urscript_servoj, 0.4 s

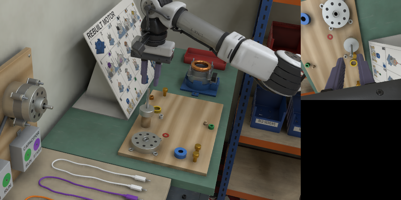R joints -61 103 79 82 78 103 71, 775 177 170, 0 0 -100, 100 -8 0, 24. Torso joints 587. Camera 635 1193 737, 11 -84 -53, -98 -18 8
servoj([-1.0563, 1.8041, 1.3761, 1.4259, 1.3602, 1.7934, 1.2377])
rq_move(199)
set_torso([0.587])

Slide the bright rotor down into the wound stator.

servoj([-1.0588, 1.7960, 1.3837, 1.4321, 1.3696, 1.7831, 1.2374])
